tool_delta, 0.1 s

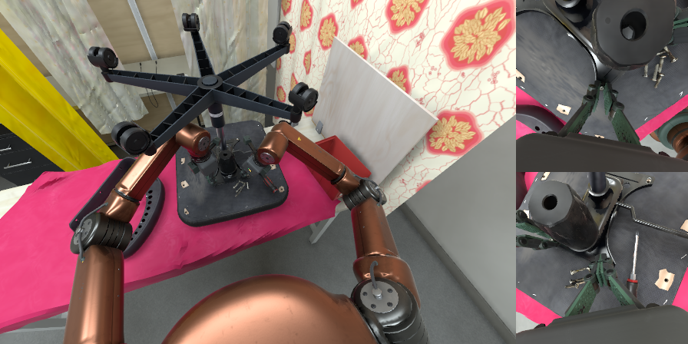R -58 706 488, -38 88 28, 59 0 81, 0. L -187 706 450, 0 100 8, 68 6 -73, 11. Camera 797, 0 82 57, 100 0 0

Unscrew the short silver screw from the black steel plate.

R497500505500499500501 L499500499500500497490
